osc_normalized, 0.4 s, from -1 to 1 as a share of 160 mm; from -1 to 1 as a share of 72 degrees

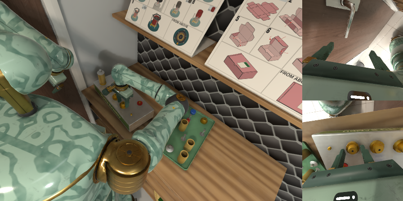R 445 -39 105, -1 0 -100, 36 93 -1, 47. L 310 251 283, 2 67 -74, -25 -72 -65, 110. Base. Camera -32 -308 772, 63 15 -76, 32 -94 8

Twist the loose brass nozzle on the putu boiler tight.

[0.001, 0.003, 0.003, 0.002, 0.002, 0.294, 0.14, 0.000, 0.000, 0.000, 0.000, 0.000, 0.000, -1.00, 0.000, 0.000, 0.000]
